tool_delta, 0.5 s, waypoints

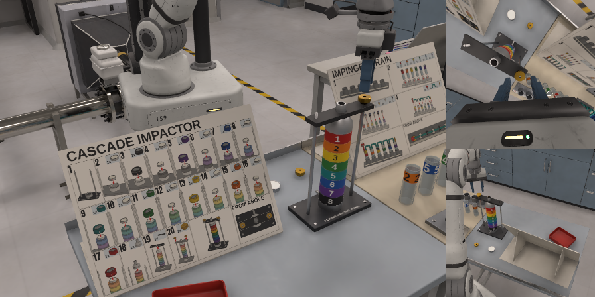R 298 369 898, 1 100 0, 39 0 92, 42. Base. Camera 683, -2 51 86, 100 3 0

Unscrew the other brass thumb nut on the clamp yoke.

R500497532500500500500
